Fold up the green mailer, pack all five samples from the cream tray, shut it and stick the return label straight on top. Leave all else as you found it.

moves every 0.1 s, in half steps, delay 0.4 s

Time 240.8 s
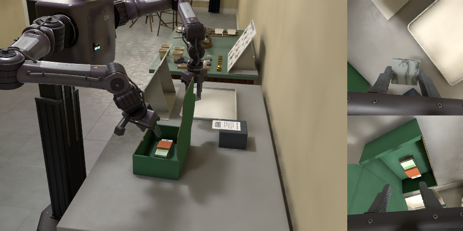C526 R485651530530581551416498554055e391579482 L523658620500600500581500558049e508561687

L433494419500534500500
L437498417498534500500
L451508414498536500500e492502402
L471518410500536500500e486508399
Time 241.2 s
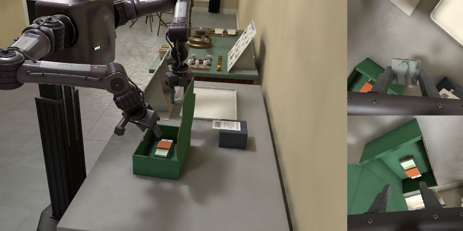C526 R485651529530581551416498554055e391579482 L507655603500600500593500536049e511559671

L495530408500536500500e480514403
L509542409498534500500e474524408
L514556427498526500500e476534424
L510568451498518498500e479540441
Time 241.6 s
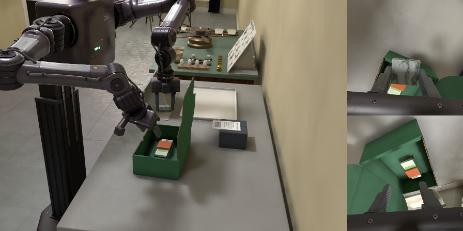C526 R485651529530581551416498554055e391579482 L494656584500600500600500509049e511559650

L506570477498510498500
L504562496
L502546504
L500528504498500500515
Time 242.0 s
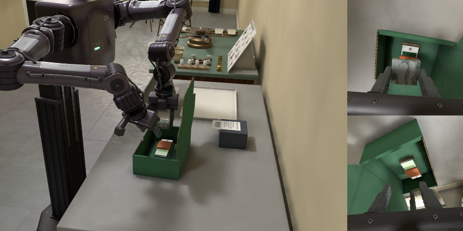C526 R485651529530581551416497554055e391579482 L494665564499600501599501485049e506564630

L500512504
hold
hold
hold
